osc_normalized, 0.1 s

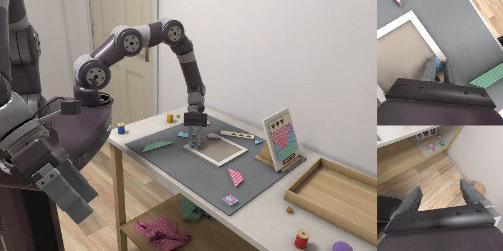R 286 -382 1096, 67 -12 -73, 31 -85 42, 94. L 411 313 837, 6 -55 -83, -99 -11 0, 24. Base. Camera 486 -745 1432, -9 90 -44, 99 12 5

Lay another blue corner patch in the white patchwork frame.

[0.000, 0.000, 0.000, 0.000, 0.000, 0.000, -1.00, 0.000, 0.002, -0.003, 0.000, 0.000, 0.000, 0.61, 0.000, 0.000, 0.000]
